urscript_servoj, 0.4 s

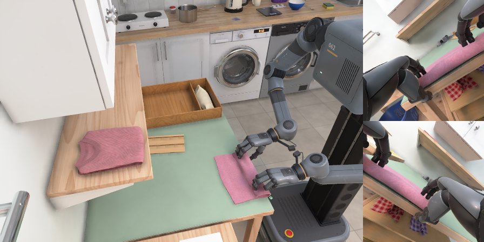R joints 18 33 -85 100 -51 -74 109, 427 -4 834, 52 4 -85, 85 1 52, 50, tips 17 14 124, 27 81 125, 6 81 125, -13 40 67. L joints -30 25 -30 106 -80 -25 99, 422 162 834, 53 -3 -85, -85 -2 -53, 49, tips 17 -14 124, 26 -79 124, 6 -80 124, -13 -40 67. Torso joints 739. Base. Camera 803 715 1699, -10 -76 -64, -98 17 -5
servoj([0.3147, 0.5807, -1.4796, 1.7439, -0.8905, -1.2896, 1.9000]) # right
rq_move(121) # right
set_thumb([0.017, 0.014, 0.124]) # right
set_index([0.027, 0.081, 0.125]) # right
set_middle([0.006, 0.081, 0.125]) # right
set_ring([-0.013, 0.040, 0.067]) # right
servoj([-0.5288, 0.4404, -0.5220, 1.8584, -1.3998, -0.4323, 1.7343]) # left
rq_move(125) # left
set_thumb([0.017, -0.014, 0.124]) # left
set_index([0.026, -0.079, 0.124]) # left
set_middle([0.006, -0.080, 0.124]) # left
set_ring([-0.013, -0.040, 0.067]) # left
set_torso([0.739])
set_base([0.000, 0.000, 0.0000])

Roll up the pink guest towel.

servoj([0.2997, 0.5449, -1.5326, 1.6092, -1.1247, -1.3559, 2.0554]) # right
rq_move(154) # right
set_thumb([0.017, 0.020, 0.123]) # right
set_index([0.026, 0.075, 0.124]) # right
set_middle([0.006, 0.074, 0.124]) # right
set_ring([-0.013, 0.040, 0.066]) # right
servoj([-0.4743, 0.5681, -0.5846, 1.7587, -1.8427, -0.6006, 2.2764]) # left
rq_move(158) # left
set_thumb([0.017, -0.021, 0.123]) # left
set_index([0.026, -0.073, 0.124]) # left
set_middle([0.006, -0.074, 0.124]) # left
set_ring([-0.013, -0.040, 0.066]) # left
set_base([0.000, 0.000, 0.0001])
